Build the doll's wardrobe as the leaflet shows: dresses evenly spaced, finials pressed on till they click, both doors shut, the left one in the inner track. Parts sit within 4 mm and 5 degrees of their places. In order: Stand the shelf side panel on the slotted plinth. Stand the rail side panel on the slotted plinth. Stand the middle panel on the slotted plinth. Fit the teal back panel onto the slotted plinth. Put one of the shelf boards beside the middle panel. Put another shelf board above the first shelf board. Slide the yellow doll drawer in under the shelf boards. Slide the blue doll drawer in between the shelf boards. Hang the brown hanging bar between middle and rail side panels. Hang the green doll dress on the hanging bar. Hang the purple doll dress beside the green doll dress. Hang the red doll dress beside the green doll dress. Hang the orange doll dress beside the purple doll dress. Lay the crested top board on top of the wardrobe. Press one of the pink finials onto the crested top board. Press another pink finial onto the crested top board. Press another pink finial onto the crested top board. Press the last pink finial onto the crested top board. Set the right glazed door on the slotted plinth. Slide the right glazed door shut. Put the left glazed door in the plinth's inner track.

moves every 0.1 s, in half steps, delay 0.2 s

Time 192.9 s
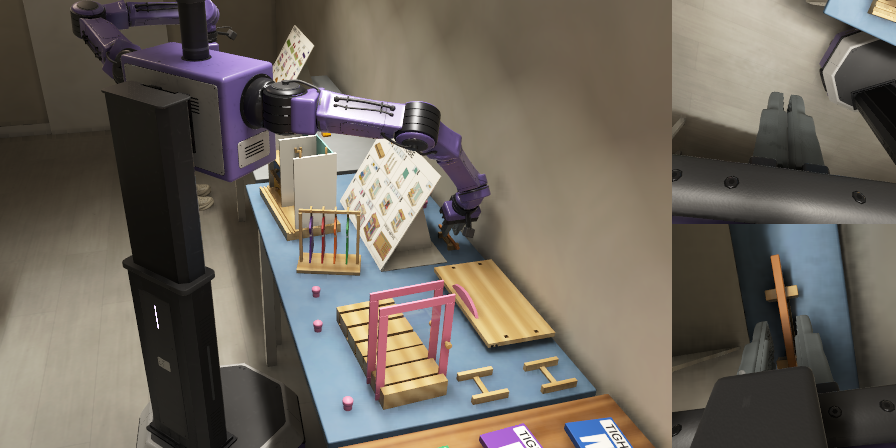C529 R584732654488587548597500525023e547627586 L403657761500600500542500409005e330600720

hold
hold
hold
R500500500500500500477
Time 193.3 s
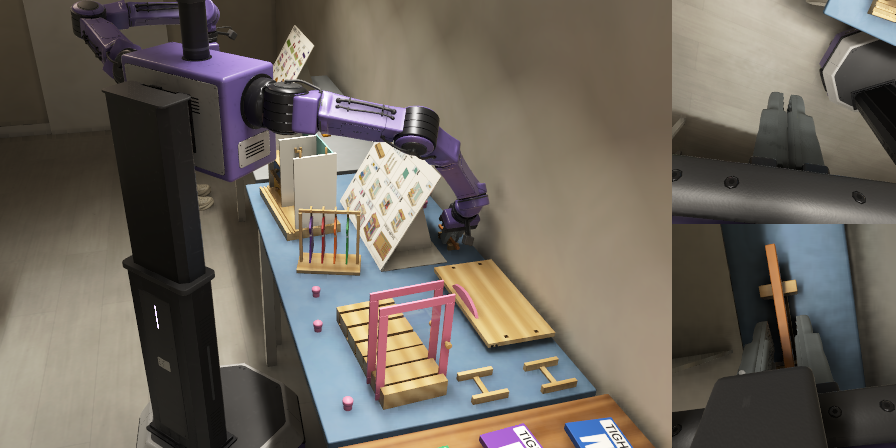C529 R584737654487587548597500525023e547630589 L403657761500600500542500409005e330600720

hold
hold
hold
hold
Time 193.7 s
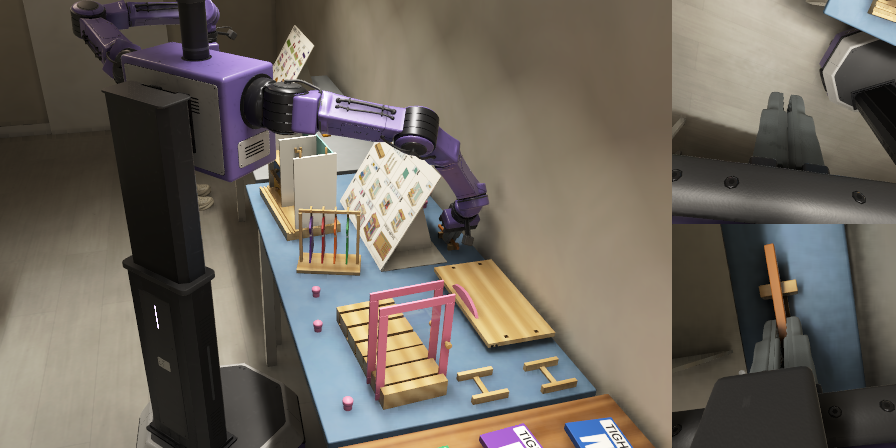C529 R584737654488587548597500525007e547630589 L403657761500600500542500409005e330600720

hold
R500480500
R501456502
R499426504499498498500e497456461
R498402511498492494500e498448456
R496374520496484489500e492440450 Le500500500
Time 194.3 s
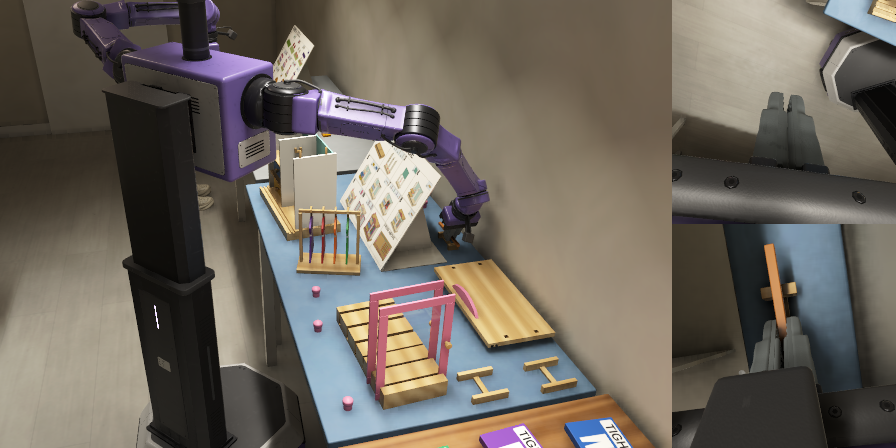C529 R584734654488587548597500525007e547628587 L403657761500600500542500409005e330600720

R493350530492476484500e487436449
R491334535490472478500
R487326536489468474500
R484324535489464472500
